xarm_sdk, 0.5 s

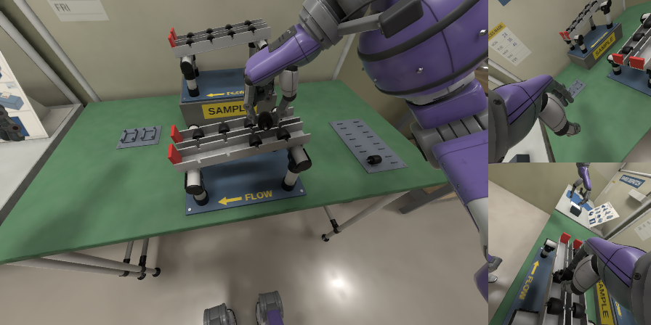R 414 -104 1083, -1 -1 -100, 24 97 -1, 14, tips 15 26 125, 15 64 126, 7 45 62, -10 43 56. L 409 330 1097, 0 0 -100, -96 29 0, 46, tips 15 -16 124, 24 -77 125, 7 -77 126, -10 -40 66. Base. Head -11 52. Camera 169 -15 1277, 60 -12 -79, -20 -98 0
right.set_servo_cartesian([413.8, -104.2, 1082.9, -179.5, -0.3, 166.3])
right.set_gripper_position(120)
right.move_thumb(15.0, 25.8, 124.6)
right.move_index(15.0, 64.0, 125.7)
right.move_middle(6.5, 44.8, 62.5)
right.move_ring(-10.0, 42.7, 55.7)
left.set_servo_cartesian([409.3, 329.5, 1097.4, -179.9, -0.1, -106.9])
left.set_gripper_position(403)
left.move_thumb(14.8, -16.3, 124.5)
left.move_index(23.9, -76.6, 125.4)
left.move_middle(6.6, -77.0, 125.5)
left.move_ring(-9.9, -40.0, 65.9)
base.move(0.0, 0.0, 0.0)
head.move(-11.4, 52.3)

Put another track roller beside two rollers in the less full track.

right.set_servo_cartesian([416.6, -28.4, 1040.4, -180.2, -0.3, 179.3])
right.set_gripper_position(0)
right.move_thumb(16.0, 39.2, 121.5)
right.move_index(17.0, 50.0, 121.6)
right.move_ring(-10.0, 42.8, 55.6)
left.set_servo_cartesian([409.1, 329.7, 1097.1, -179.9, -0.2, -106.9])
left.set_gripper_position(406)
left.move_thumb(14.7, -16.6, 124.5)
left.move_index(23.8, -76.0, 125.4)
left.move_middle(6.6, -76.4, 125.5)
left.move_ring(-9.9, -40.1, 65.8)
base.move(-0.1, 0.0, 0.0)
head.move(-11.5, 52.3)
